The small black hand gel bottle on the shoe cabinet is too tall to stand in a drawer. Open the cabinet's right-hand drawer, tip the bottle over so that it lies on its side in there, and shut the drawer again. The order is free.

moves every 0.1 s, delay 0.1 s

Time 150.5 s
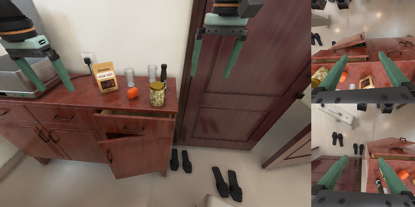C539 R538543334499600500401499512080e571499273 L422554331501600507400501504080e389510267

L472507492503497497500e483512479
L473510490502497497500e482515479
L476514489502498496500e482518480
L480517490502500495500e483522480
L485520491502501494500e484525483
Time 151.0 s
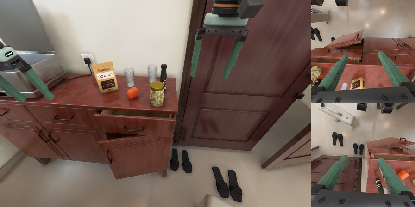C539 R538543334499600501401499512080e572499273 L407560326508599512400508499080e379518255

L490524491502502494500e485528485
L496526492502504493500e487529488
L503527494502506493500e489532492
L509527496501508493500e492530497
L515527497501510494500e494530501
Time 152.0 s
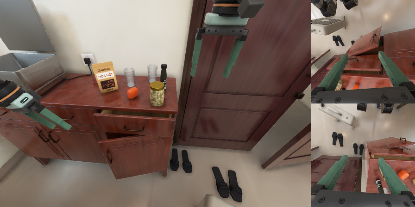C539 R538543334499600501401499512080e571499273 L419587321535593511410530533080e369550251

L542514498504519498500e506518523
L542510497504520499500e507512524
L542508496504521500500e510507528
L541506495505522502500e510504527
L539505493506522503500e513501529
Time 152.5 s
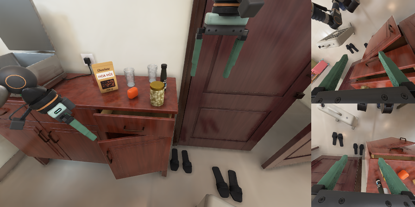C539 R538542334499600500401499512080e571499273 L444593319539592503433526569080e375560268

L536504491506521504500e513496527
L531503491506520505500e512493524
L527503491507520505500e514490523
L523503491507519506500e515488522
L519503491506518507500e514484521
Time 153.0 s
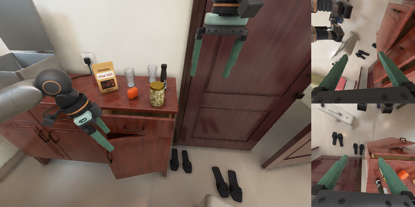C539 R538542334499600501401499512080e571499273 L460595315531595501460512591080e381557280

L515503491506517508500e514482517
L511503492506515508500e513484515
L508502493506514508500e513483513
L505503494505513508500e513481511
L502503496505511508500e510483508
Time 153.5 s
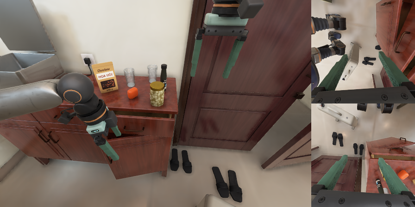C539 R538543334499600501401499512080e572499273 L467597311516599504488497599080e388548289

L501502496505509507500e509484506
L500502497504508506500e508487505
L499501498503507506500e507487504
L498501499502506505500
L498501499502504504500e505491502
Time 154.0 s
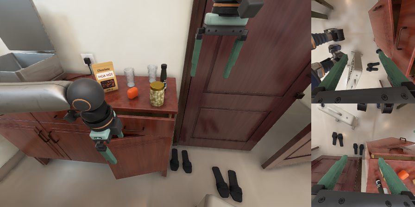C539 R538542334499600500401499512080e571499273 L467598309504599510505489599080e393540292

L499501499502502503500
hold
L500500500500501501500
hold
hold
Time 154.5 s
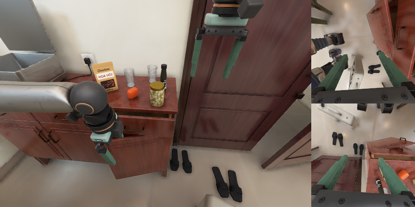C539 R538543334499600501401499512080e572499273 L466598309501599512509488599080e395537293

L500506508
L501514518
L503522530
L504527538e509511510
L504530542e511512511
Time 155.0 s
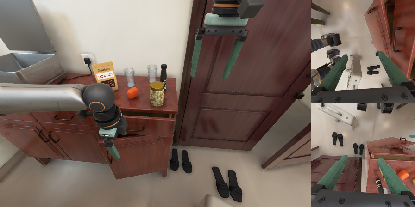C539 R538543334499600501401499512080e572499273 L467605319501599512509488599080e397540295

L504531545e513514512
L504532545e516516513
L504532542e519514513
L504531533501500499500
L503530524
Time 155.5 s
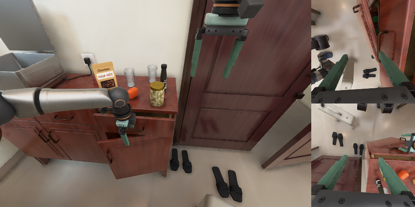C539 R538542334499600501401499512080e571499273 L469622342500599512509488599080e405548303

L501525513
L501520505
L500516501
L500515501
L500509500
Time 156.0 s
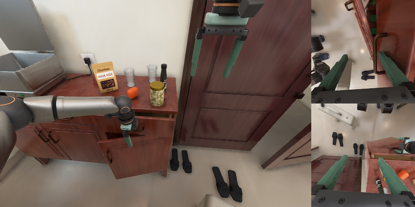C539 R538542334499600501401499512080e571499273 L469634347501599512509488599080e409554305

L500503500
hold
hold
L500500494
L499500486
L497499476
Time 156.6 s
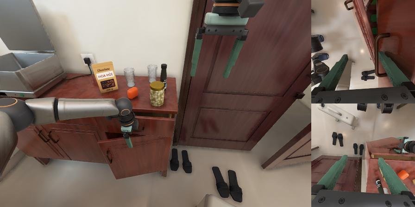C539 R538542334499600500401499512080e571499273 L470636345501599513509487599080e408556304

L496499466e487496493
L496500458e486496492
L496500454e485497491
L496500452
L496500455
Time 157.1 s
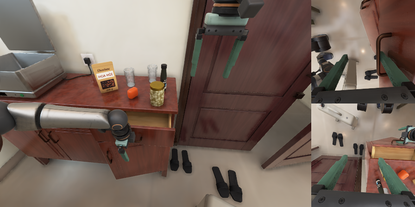C539 R538542334499600500401499512080e571499273 L468636328501599513509487599080e402554301

L497500464
L498500474
L499500486
hold
hold
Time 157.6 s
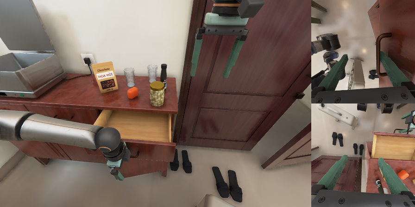C539 R538542334499600500401499512080e571499273 L466636311501599513509487599080e398555298

L500492499
L500481498
L500468498
L500458499500502501500
L502452504502506503500e503472500
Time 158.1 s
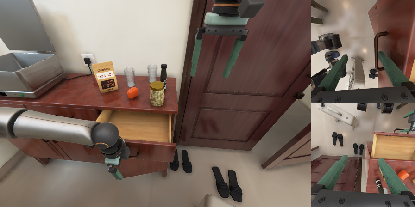C539 R538542334499600500401499512080e571499273 L466628310501599513509487599080e396552297

L504450511505510504500e507470501
L507457518507513505500
L509468523507515506482
L511475527508516506500
L511479528508516506500
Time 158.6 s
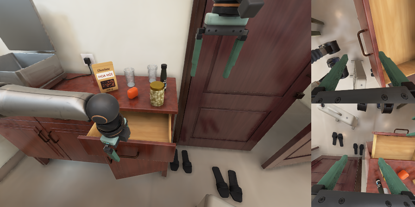C539 R538542334499600500401499512080e571499273 L470603318496597523532479592075e402537298

L510482529509516506500
L511482530509516506500
L512482529508516507500
L512482529508516507500e513489504
L512483529509516506500e510489502
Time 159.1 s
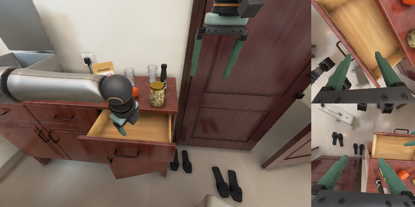C539 R538542334499600501401499512080e571499273 L476593334494592539561473574062e409532301

L512482529509516506500
L512482529509516506500
L512482529508516506500
L512482529508517506500
L512482528509517506500
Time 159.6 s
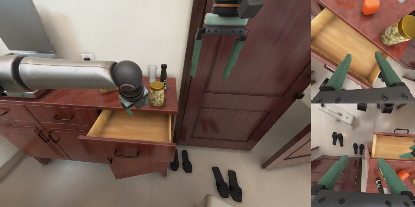C539 R538543334499600501401499512080e571499273 L482584348497585553581471551062e413529302

L513482528509516506500
L513482528508516506500
L513482528508516506500e505495500
L513482528509516506500e505495500
L513482528509516506500
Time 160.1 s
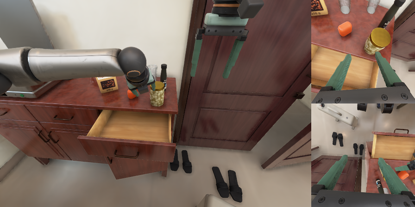C539 R538543334499600501401499512080e571499273 L489574364506576565595477519062e417527303

L513483528508516506500
L514485528508517506500
L514487529508516506500
L516492533509516506500
L517498536509516506500
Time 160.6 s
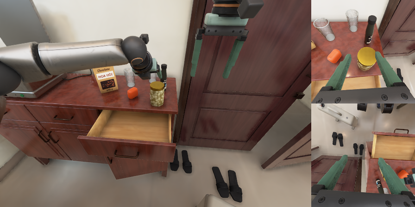C539 R538543334499600501401499512080e572499273 L496565380518567572598488486062e421528305

L517510538507514505500
L517519537506511503500
L513522528504507502500e519515508
L508518517
L504510508
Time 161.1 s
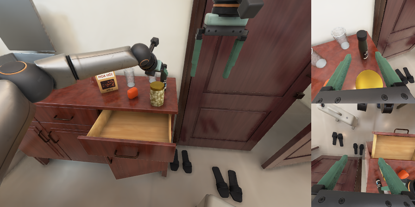C539 R538543334499600501401499512080e571499273 L504571398529561574593500463062e431535309

L501504502
L499500500500500500500
hold
hold
L502504505500500500493
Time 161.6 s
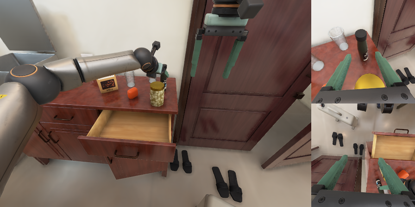C539 R538543334499600501401499512080e572499273 L505574400530560574593500463062e433537310

L504510512
L507516517
L509518521500500500494
L508516519
L507513515
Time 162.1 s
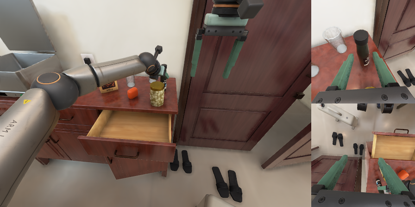C539 R538543334499600501401499512080e572499273 L508580409530561574593500463049e441542312

L505509513
L504507510501500500493
L502505506
L501502503500500500493
hold
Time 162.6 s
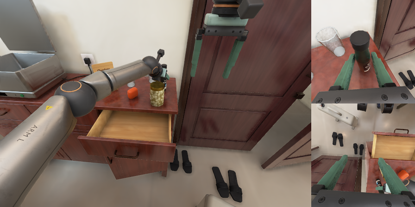C539 R538543334499600501401499512080e572499273 L511585414530560574593500463035e451548312

L500500500500500500493
hold
L500500500500500500493
L500499500
L497493499
L493483498
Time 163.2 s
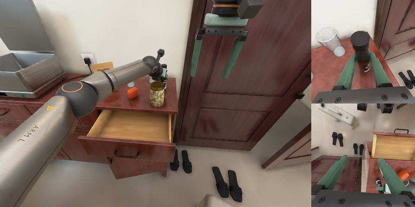C539 R538543334499600500401499512080e572499273 L511585414530561574593500463034e451548312

L488469495
L483460492
L476456489499499499500e471473496
L471457486497497498500
L467464481492494497500
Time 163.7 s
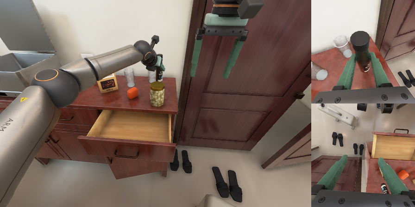C539 R538543334499600500401499512080e571499273 L503568410530561574593499463034e440538311

L465474478489492495500
L466485477487490494500
L470494477485489494500
L476499474485489494500
L481501471486489494500e483492493
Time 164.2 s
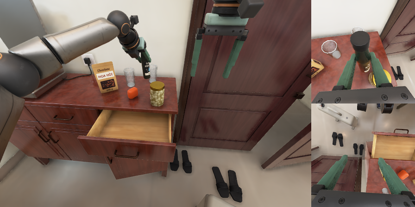C539 R538543334499600500401499512080e572499273 L485556399525572565597485480034e426530307

L486503468485488494500e485491492
L491504467485489494500e488493493
L495505466485489494500
L497505466485489494500
L500506465485489494500
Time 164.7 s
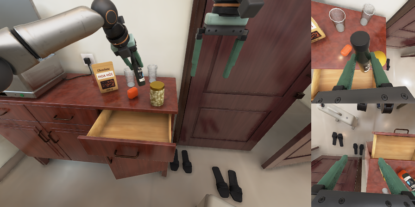C539 R538542334499600500401499512080e571499273 L478557381522585548596471507034e417526303

L502507465486489494500
L504509466486489494500
L504511467485489494500e491500496
L504516468485489494500
L504519471486489494500
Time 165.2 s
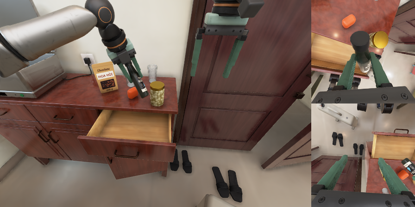C539 R538543334499600500401499512080e571499273 L479562363525593529587466535034e412526301

L504524475485489494500
L503527480485489493500
L503529485486489493500
L502530488486489494500e494515501
L502531492486489494500e496515502
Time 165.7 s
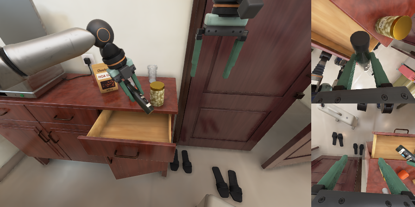C539 R538543334499600500401499512080e572499273 L481576350532594509573469561034e407533301

L502531495486489494500e497518503
L501532497486489494500e498518503
L501532497486489494500
L502531498486489493500
L502533498486489493500
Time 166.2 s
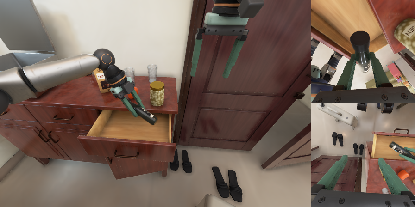C539 R538542334499600500401499512080e571499273 L482593347543590492555481582034e405543302

L501537499486489494500
L501542499487490495500e501523501
L502546498490492496500e503525501
L502547499494494497500e504525501
L501537500497497498500e504519500
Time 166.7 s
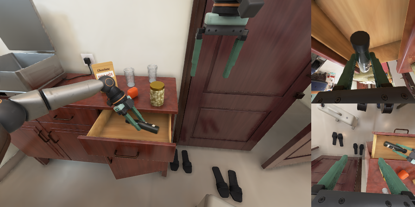C539 R538543334499600501401499512080e571499273 L483615346555581480537498593034e406557303

L500526500e504512501
L499512500
hold
hold
hold
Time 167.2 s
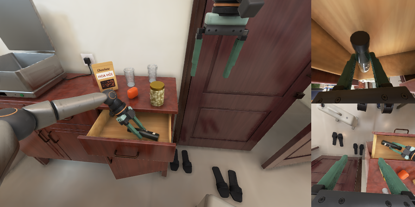C539 R538542334499600500401499512080e571499273 L483627346557580479534500594034e407562303

L500507500
L500516500
L500519500
L500518500
L500514500
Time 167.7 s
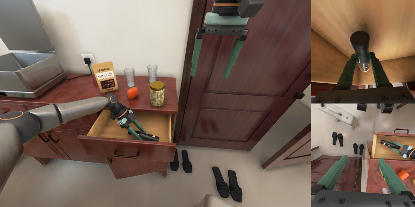C539 R538542334499600500401499512080e571499273 L483634346557580479534500594034e409565303

L500510500
L500505500
hold
L500501500
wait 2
L500500500
L500499500500500500520
hold
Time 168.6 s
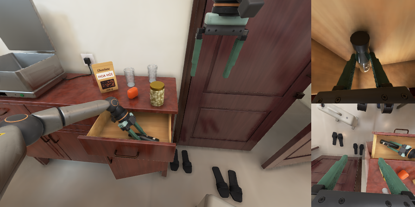C539 R538542334499600501401499512080e571499273 L483637346557580479534500594034e410568303

hold
hold
hold
hold
L500498500
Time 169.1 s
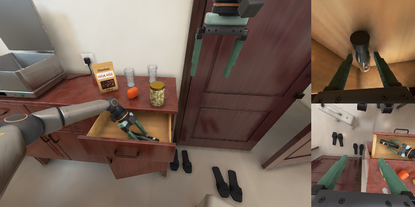C539 R538542334499600501401499512080e571499273 L483637346557580479534500594054e409568303

L500491500
L500481500
L500469500501500501500e494480501
L500460500501499503500
L499455499503496507500
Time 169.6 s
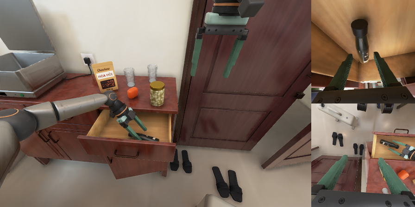C539 R538542334499600500401499512080e571499273 L483626346556580480534500594054e408563303

L498456495506494511500
L500462486507494513500
L502469476506493514500e494465494
L503479467506492515500e497466494
L504489461507493515500e500470495
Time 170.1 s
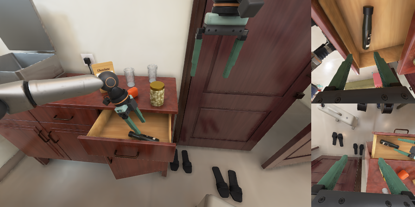C539 R538543334499600500401499512080e571499273 L484606339538592496523495597054e403546301

L504496458507493514500
L504500457507492514500
L504506458506493514500
L504512461506493514500
L503523472504494511500e532492512
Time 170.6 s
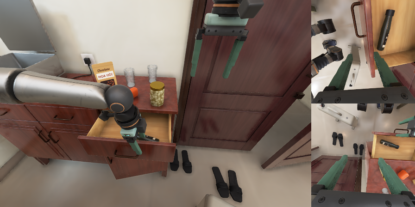C539 R538543334499600500401499512080e571499273 L486606316511599513512486598054e408532301

L502531484502496507500e526503512
L501530492501498503500e517508509
L500522498e508511506
L500512500e502507503
hold
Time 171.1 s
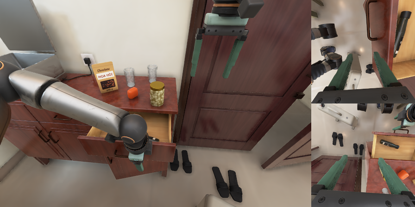C539 R538543334499600501401499512080e571499273 L486620310501598517509483598054e420533306

hold
hold
hold
L501500506
L501500512
L501501516
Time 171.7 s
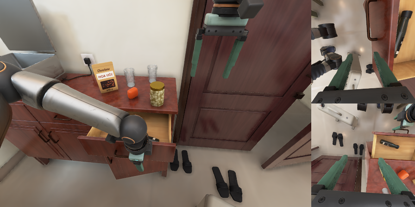C539 R538543334499600501401499512080e572499273 L487620311502598517509483598054e420533306

L502501519501500500500
L503501528504500500500
L504502538507500499500
L504502544508500499500
L505502546509500499500e508503503
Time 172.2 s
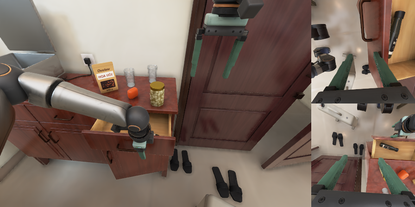C539 R538543334499600501401499512080e572499273 L488621324502598522508478597054e420535307

L505501546510500499500e509502503
L505501545509500499500e508504503
L504501543506500499500e508505503
L504500540504500500500
L503500531
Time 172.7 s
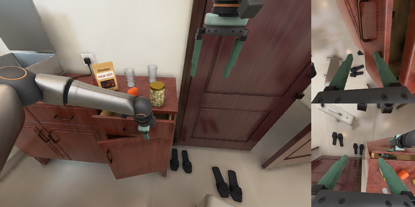C539 R538543334499600501401499512080e572499273 L490621348503594535508465593054e425538309

L502501521
L502501516501500499500
L502501513
L501501508
hold
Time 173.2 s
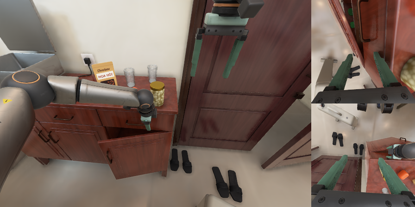C539 R538542334499600501401499512080e572499273 L491621360503593537508463593053e428541310

hold
hold
hold
L500498495
L499495485500500500527
